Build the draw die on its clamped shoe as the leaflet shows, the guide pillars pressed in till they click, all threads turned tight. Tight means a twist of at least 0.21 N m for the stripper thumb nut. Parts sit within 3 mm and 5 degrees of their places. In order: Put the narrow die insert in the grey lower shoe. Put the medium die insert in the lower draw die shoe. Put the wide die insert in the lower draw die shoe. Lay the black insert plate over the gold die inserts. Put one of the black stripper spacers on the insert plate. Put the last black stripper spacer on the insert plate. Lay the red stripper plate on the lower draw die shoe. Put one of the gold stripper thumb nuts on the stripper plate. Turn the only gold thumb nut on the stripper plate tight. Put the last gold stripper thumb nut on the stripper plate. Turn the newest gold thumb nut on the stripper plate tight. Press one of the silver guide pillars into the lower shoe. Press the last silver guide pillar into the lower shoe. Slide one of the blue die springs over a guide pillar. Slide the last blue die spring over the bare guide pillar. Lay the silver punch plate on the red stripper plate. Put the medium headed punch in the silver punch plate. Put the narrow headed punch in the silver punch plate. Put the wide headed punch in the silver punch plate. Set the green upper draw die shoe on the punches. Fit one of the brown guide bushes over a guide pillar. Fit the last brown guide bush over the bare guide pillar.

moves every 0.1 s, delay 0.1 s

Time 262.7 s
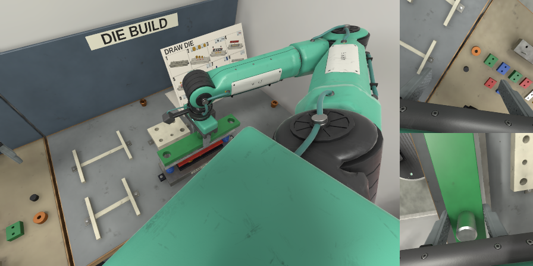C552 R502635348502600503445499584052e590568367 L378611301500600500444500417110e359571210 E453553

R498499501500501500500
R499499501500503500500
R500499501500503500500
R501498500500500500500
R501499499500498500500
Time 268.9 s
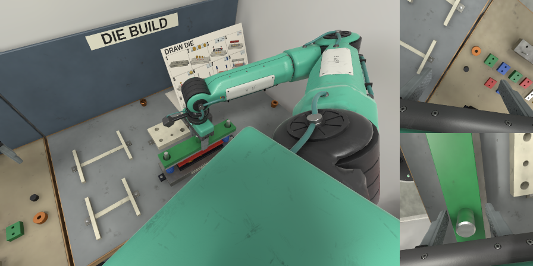C552 R501641351502600502446499584061e590570367 L378611301500600500444500417110e359571210 E453553

R524479518502500497500
R534482526502500496500
R541488530502500496500
R543492532503500496500
R544496533503500496500
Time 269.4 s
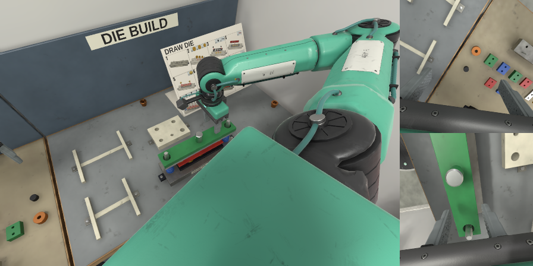C552 R517633364508600505446500584050e605558358 L378611301500600500444500417110e359571210 E453553

R543499533503501496500
R543502532503500495500
R543503532503500495500
R543505533503500495500e513491486
R543507533504500495500
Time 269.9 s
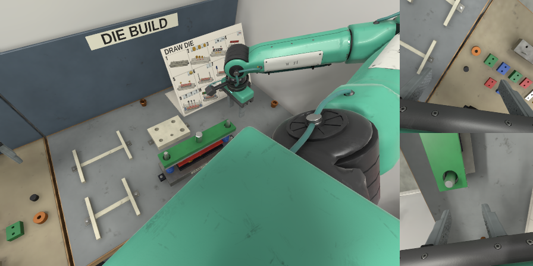C552 R540634382516598510446500584050e616549347 L378611301500600500444500417110e359571210 E453553

R542509532504500495500
R542511531503500495500
R542513531503500495500
R542514531503500495500
R541516531504500496500
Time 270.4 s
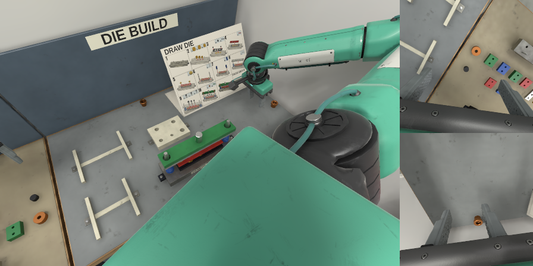C552 R563640400525596515446500584050e618546344 L378611301500600500444500417110e359571210 E453553

R540518531504500496500
R539519530503500496500
R538521529503500496500e495511508
R535522526503500496500
R529521522503500497500
